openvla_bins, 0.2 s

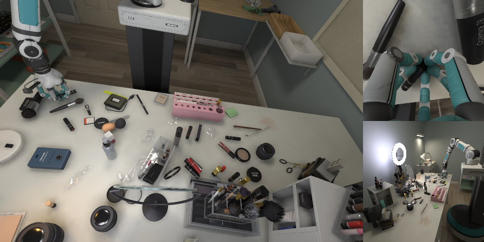R -584 -120 797, -14 59 80, -33 -79 52, 19, tips 0 -18 143, 15 -5 142, 9 12 141, -8 17 143, -18 -9 144. Base. Camera 661, 14 -59 -80

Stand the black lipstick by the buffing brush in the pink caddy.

128 128 128 128 128 128 23 128 128 128 128 128 128 128 128 128 128 128 128 128 128 128 128 128 128
